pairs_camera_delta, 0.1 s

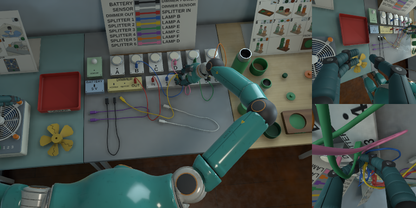R 107 -123 1366, -54 9 84, -17 96 -21, 0, tips 0 -7 143, 12 -1 143, -12 13 147. L -519 -15 1075, 44 -3 90, 89 -8 -44, 22, tips 0 20 145, 12 -19 147, -12 -19 146. Base. Camera 1270, 0 -37 -93

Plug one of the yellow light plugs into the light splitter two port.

R: position x=+1 y=+5 z=+11 rotation rx=-0.4 ry=+0.3 rz=-0.2 thumb thumb_x=+0 thumb_y=+20 thumb_z=-11 index index_x=+0 index_y=-9 index_z=-5 middle middle_x=+0 middle_y=-23 middle_z=-10 | L: position x=+1 y=-1 z=+1 grip=-1 thumb thumb_x=+0 thumb_y=+0 thumb_z=+0 index index_x=+0 index_y=+0 index_z=+1 middle middle_x=+0 middle_y=+0 middle_z=+0 | base forward=+0 left=+0 turn_left=+0.0
